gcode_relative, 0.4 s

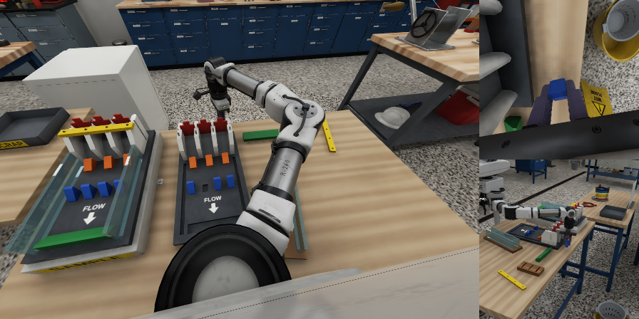R 840 -39 48, 0 1 -100, 97 24 0, 21. Base. Head -10 52. Camera 244 -14 508, 61 -11 -78, -18 -98 0

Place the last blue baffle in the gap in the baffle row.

G91 G1 X-8.8 Y2.1 Z82.2 A0.0 B0.0 C-6.2 S0.2
